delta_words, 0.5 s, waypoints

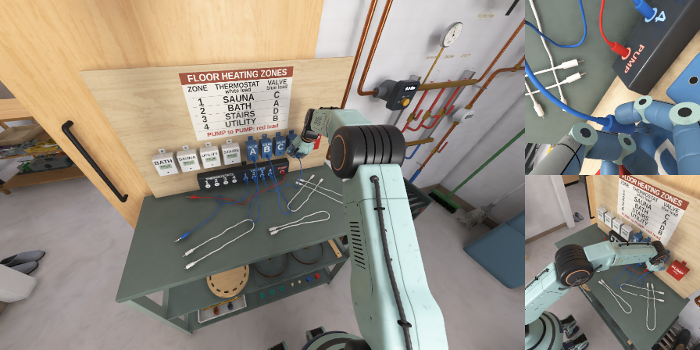R 170 511 708, -12 93 35, -29 -37 88, 21, tips 0 28 100, 13 4 134, -13 4 134. Base. Camera 685, 0 66 75, 100 0 0

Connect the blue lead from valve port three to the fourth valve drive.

R left 2 up 1 away 10 tipaway 0 close 15t500500500i490499495m509499495
